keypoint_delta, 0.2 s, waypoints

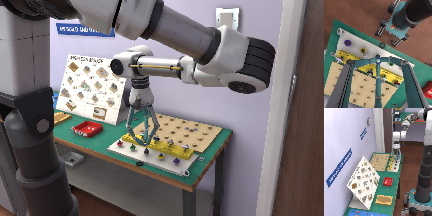R -81 475 799, 0 100 0, -81 0 58, 11, tips 0 -10 200, 11 7 200, -10 7 199. Camera 545, -2 40 92, 100 5 0

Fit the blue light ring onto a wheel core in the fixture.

R501511499492500506509500494t500512496i485491494m513491494
